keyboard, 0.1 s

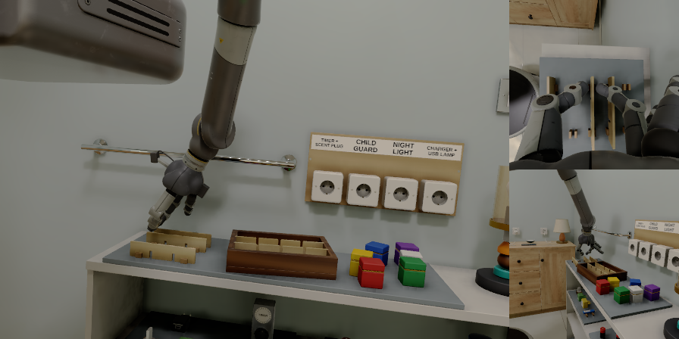R -227 242 1003, -47 86 18, 21 -9 97, 12, tips 0 -22 176, 30 125 157, 0 13 177, -30 123 159. Camera 323, 1 9 100, 100 -7 0

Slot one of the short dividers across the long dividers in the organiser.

> f4 x1 middle 0 3 1 ring 0 2 -1
